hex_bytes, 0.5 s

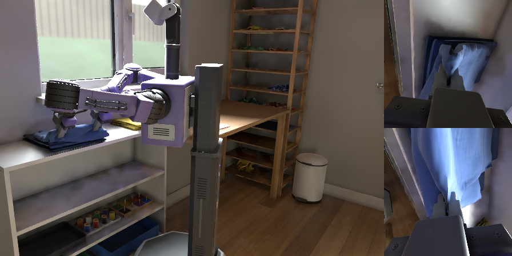R -446 384 1421, -46 81 36, -64 -58 50, 9. L -560 384 1295, -46 81 36, -64 -58 51, 10. Base. Camera 1243, 1 25 97, 100 -3 0

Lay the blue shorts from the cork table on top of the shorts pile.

7FDA9F68A8F68057FEF31808A856B98F57F57FAF14800800800
